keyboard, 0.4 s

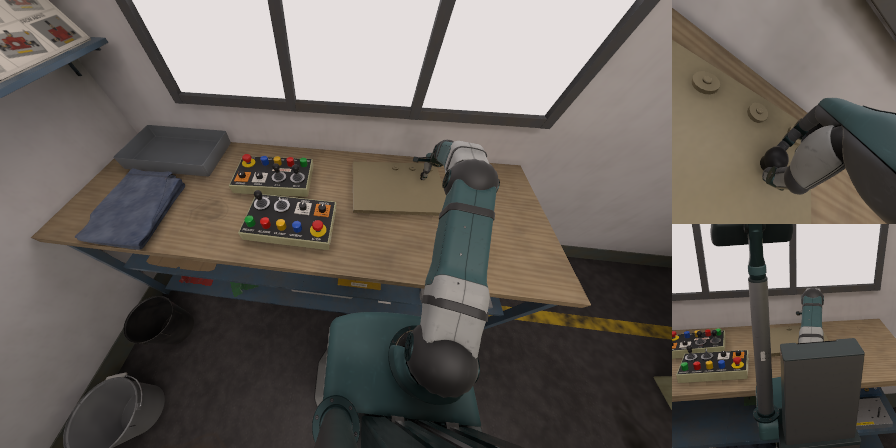R 397 699 755, 0 100 -1, 30 1 95, 14, tips 15 25 124, 15 64 125, 6 44 70. Base. Camera 747, 0 82 57, 100 0 0

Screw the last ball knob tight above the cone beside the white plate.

> a48 r25 s14 q3 x14 middle 0 0 -3
